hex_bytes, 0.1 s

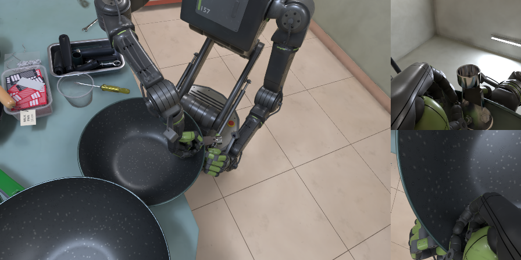R 118 669 360, 86 50 -1, -49 84 -23, 0, tips 17 36 106, 19 55 108, 7 44 67, -10 42 60, -22 40 54. L 117 665 355, -89 -46 0, -34 66 66, 0, tips 19 -36 104, 19 -57 108, 7 -44 74, -10 -41 66, -22 -40 59. Camera 750, 13 83 54, 99 -16 0

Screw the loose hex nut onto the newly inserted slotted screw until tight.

800800800800800800FFF800800800800800800800800800800800800800800800800800800800800800FFF7F07FE7FE8008008008017F780D800800800800800800
